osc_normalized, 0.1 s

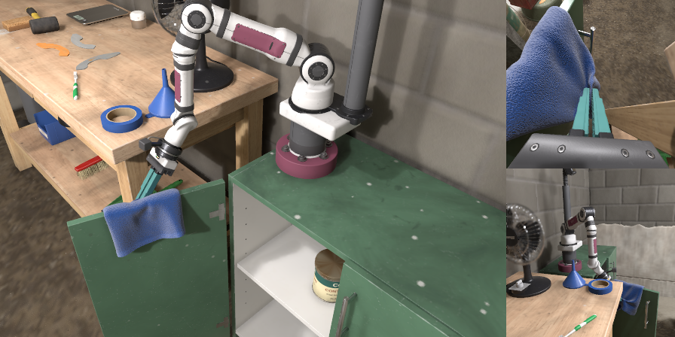R 396 -234 741, 62 -6 -78, -10 -100 0, 5. Camera 816 633 1540, -55 -57 -60, -73 69 1

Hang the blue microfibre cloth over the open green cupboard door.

[0.000, 0.000, 0.000, 0.000, 0.000, 0.000, 0.21]
